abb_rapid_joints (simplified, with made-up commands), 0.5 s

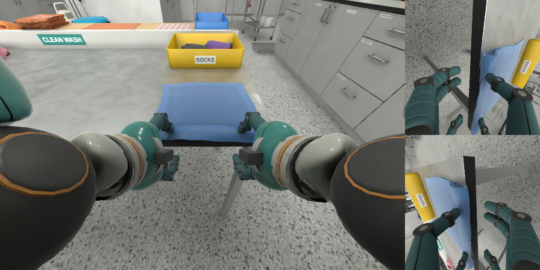R joints 88 33 -123 130 10 -86 -40, 373 -85 801, 71 10 -70, -70 0 -71, 43, tips 0 -31 146, 12 30 146, -12 29 147. L joints 91 30 -124 128 13 -84 -37, 371 70 798, 69 -11 -71, 72 1 70, 45, tips 0 33 146, 12 -29 147, -12 -29 147. Torso joints 482. Base. Head 0 48. Camera 187 0 1036, 67 0 -74, 0 -100 0
T_ROB_R: MoveAbsJ [88.4,33.1,-122.6,129.8,9.5,-86.0,-39.6], v10, fine, tool0;
T_ROB_R: g_MoveTo 43.2;
T_ROB_R: Set_thumb [0.0,-30.8,145.5];
T_ROB_R: Set_index [11.5,29.6,146.5];
T_ROB_R: Set_middle [-11.5,29.3,146.8];
T_ROB_L: MoveAbsJ [91.2,29.6,-123.5,128.4,13.1,-84.3,-36.7], v10, fine, tool0;
T_ROB_L: g_MoveTo 44.9;
T_ROB_L: Set_thumb [0.0,32.8,145.9];
T_ROB_L: Set_index [11.5,-29.4,146.8];
T_ROB_L: Set_middle [-11.5,-29.0,146.6];
Set_torso [482.4];
Set_base [0.0,0.0,0.0];
Set_head [0.0,47.9];

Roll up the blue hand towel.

T_ROB_R: MoveAbsJ [87.1,31.7,-123.7,130.0,6.2,-90.5,-38.7], v20, fine, tool0;
T_ROB_R: g_MoveTo 25.9;
T_ROB_R: Set_thumb [0.0,-21.6,145.5];
T_ROB_R: Set_index [11.5,20.3,146.5];
T_ROB_R: Set_middle [-11.5,19.6,146.8];
T_ROB_L: MoveAbsJ [90.7,27.6,-124.9,128.4,11.0,-88.5,-35.3], v20, fine, tool0;
T_ROB_L: g_MoveTo 26.3;
T_ROB_L: Set_thumb [0.0,22.2,145.5];
T_ROB_L: Set_index [11.5,-20.1,146.8];
T_ROB_L: Set_middle [-11.5,-19.8,146.6];
Set_base [-0.2,0.0,0.0];
Set_head [-0.1,47.9];
